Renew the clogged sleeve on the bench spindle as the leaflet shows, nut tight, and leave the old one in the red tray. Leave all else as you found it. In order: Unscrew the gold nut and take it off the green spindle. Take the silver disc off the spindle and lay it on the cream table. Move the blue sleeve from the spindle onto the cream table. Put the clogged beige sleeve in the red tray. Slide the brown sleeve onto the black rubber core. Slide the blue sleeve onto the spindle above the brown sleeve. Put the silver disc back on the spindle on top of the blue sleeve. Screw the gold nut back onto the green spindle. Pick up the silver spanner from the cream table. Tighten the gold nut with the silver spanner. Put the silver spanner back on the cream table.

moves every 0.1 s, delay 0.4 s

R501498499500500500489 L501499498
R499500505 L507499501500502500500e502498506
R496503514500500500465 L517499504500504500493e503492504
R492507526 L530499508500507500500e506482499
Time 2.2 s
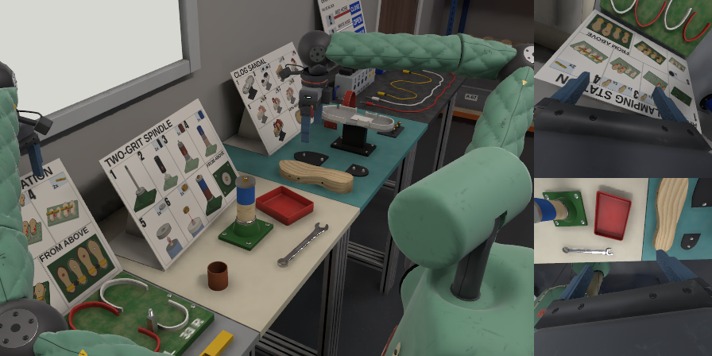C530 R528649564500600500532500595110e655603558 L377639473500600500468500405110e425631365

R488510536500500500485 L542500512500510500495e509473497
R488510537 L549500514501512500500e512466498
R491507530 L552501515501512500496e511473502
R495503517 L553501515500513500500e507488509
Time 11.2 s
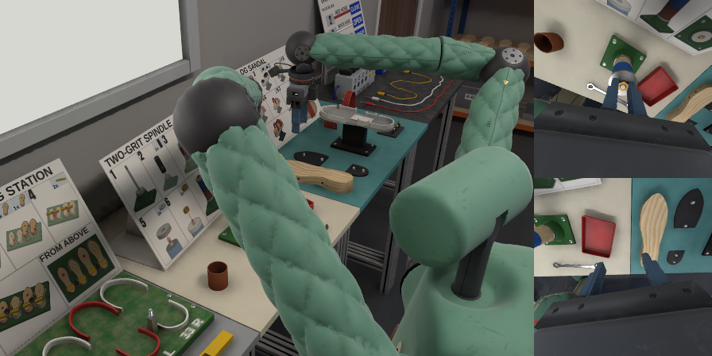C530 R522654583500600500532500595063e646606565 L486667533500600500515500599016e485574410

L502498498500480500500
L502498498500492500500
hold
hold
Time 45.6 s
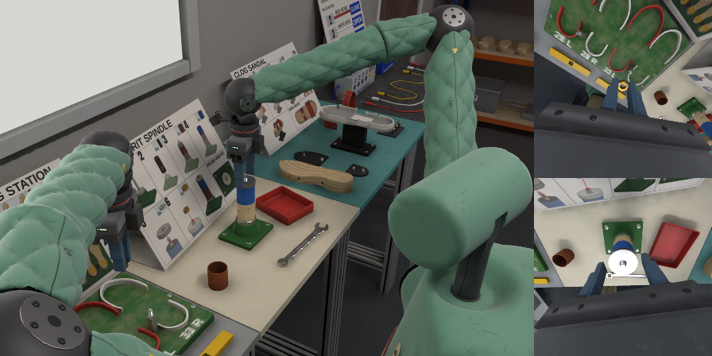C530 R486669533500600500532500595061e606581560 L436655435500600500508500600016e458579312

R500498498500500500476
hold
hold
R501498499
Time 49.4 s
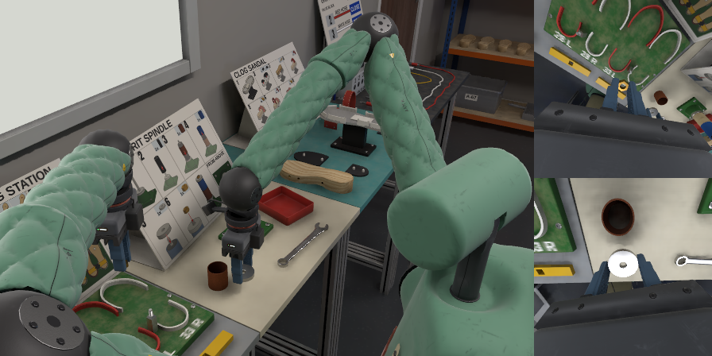C530 R487697476500600500532500595048e562586561 L436655435500600500508500600016e458579312

hold
hold
hold
R500499499500500500516
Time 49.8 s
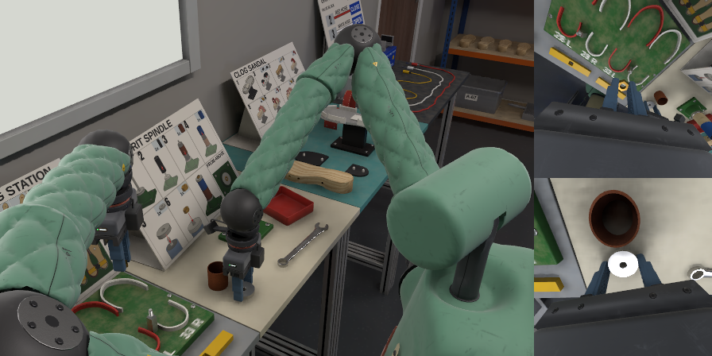C530 R487707476500600500532500595048e556593564 L436655435500600500508500600016e458579312

hold
hold
hold
hold
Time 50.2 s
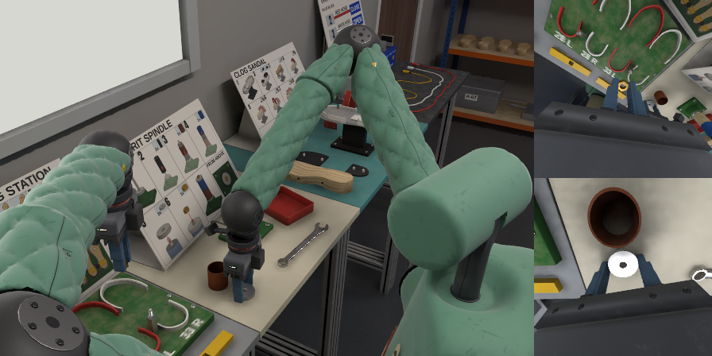C530 R487708476500600500532500595048e555594564 L436655435500600500508500600016e458579312

hold
R501488499
R501475499
R501460499
R501451498e520492499
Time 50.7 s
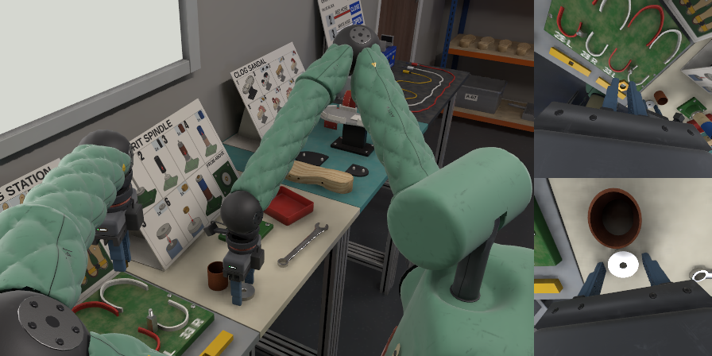C530 R487708476500600500532500595064e555594564 L436655435500600500508500600016e458579312

R500445498e521492499
R500445500e520492498
R500445504e521493498
R500447510e521497501
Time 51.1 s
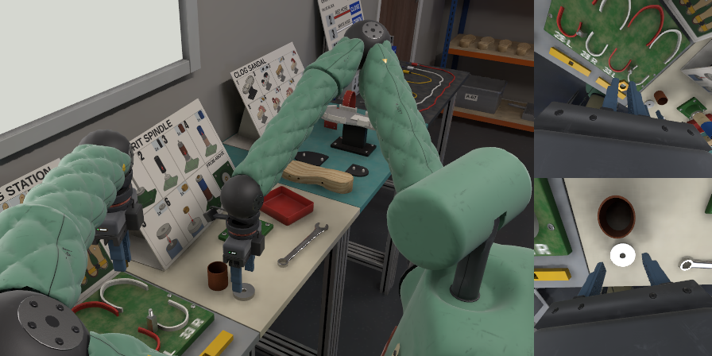C530 R487699476500600500532500595064e561591564 L436655435500600500508500600016e458579312

R501455524e524507508
R501468537e525516515
R501481547e524525519
R500492552e522529520
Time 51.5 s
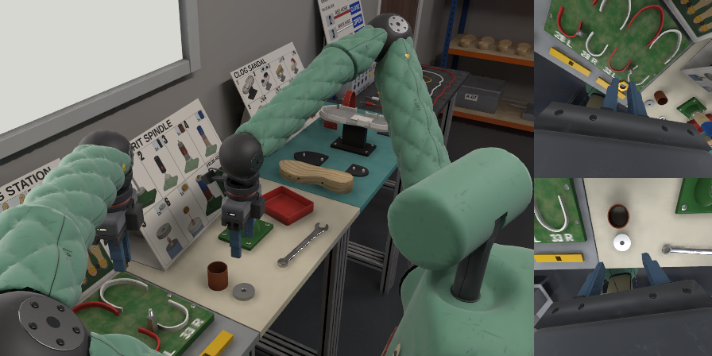C530 R487673478499600500532500595064e573587564 L436655435500600500508500600016e458579312

R500498554e520531519
R501499553e519530518
R501499554e517530516
R501500553e516527513
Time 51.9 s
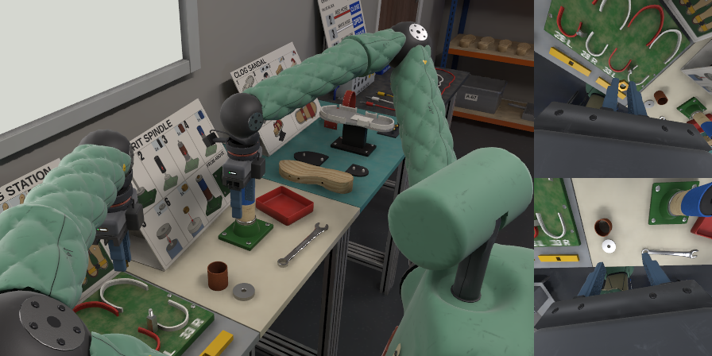C530 R487661495500600499532501595064e586593570 L436655435500600500508500600016e458579312

R500508549e512527512
R500516542501500500503e508525511
R500526524e501519508
R500531508501500500496e496514506
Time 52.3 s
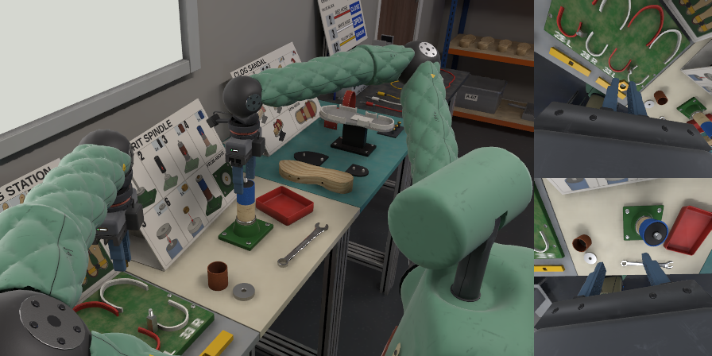C530 R487661518500600499532501595064e596607578 L436655435500600500508500600016e458579312

R500527500
R501516498501500500500
R501507498
hold
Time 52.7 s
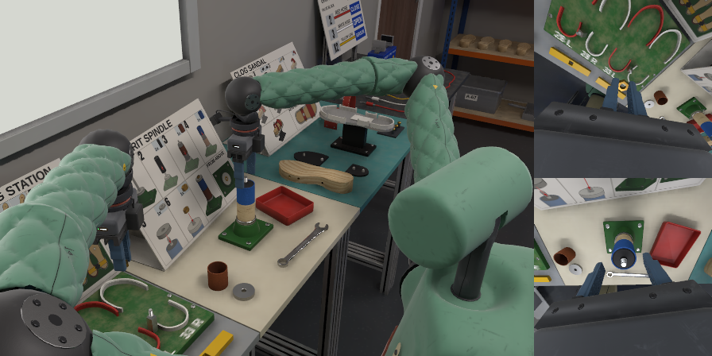C530 R486670533500600499532501595067e602618583 L436655435500600500508500600016e458579311

hold
R501499499500500500476
hold
hold
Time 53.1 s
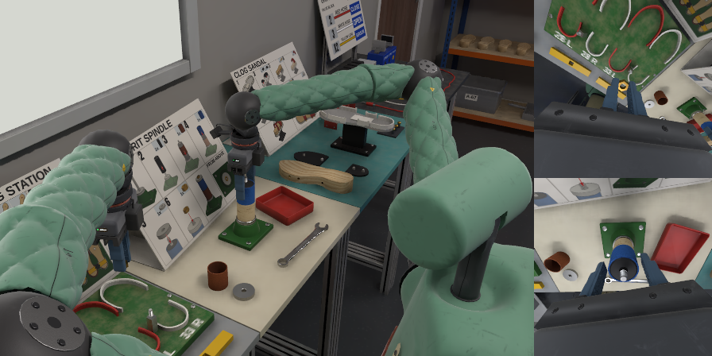C530 R486676533500600500532500595060e602621584 L436655435500600500508500600016e458579311

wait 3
R501489498
R501478498
R500467499
R501460499e497487495
